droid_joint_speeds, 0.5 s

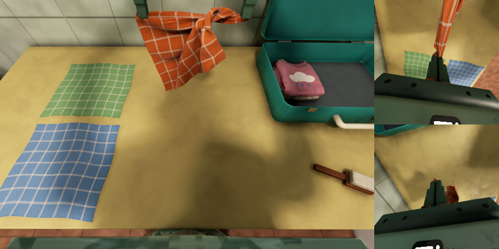R joints 134 18 -111 68 -96 113 97, 592 -130 1064, -1 0 -100, -100 -1 1, 2. L joints 129 15 -101 65 -106 119 98, 591 98 1065, 0 -1 -100, -100 2 0, 2. Torso joints 222. Base. Head 0 58. Camera 187 0 1240, 53 0 -85, 0 -100 0

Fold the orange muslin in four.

[0.00, 0.00, 0.00, 0.00, 0.00, 0.00, 0.00, 1.00, 0.00, 0.00, 0.00, 0.00, 0.00, 0.00, 0.00, 1.00, 0.000, 0.000, 0.000, 0.000, 0.00, 0.00]
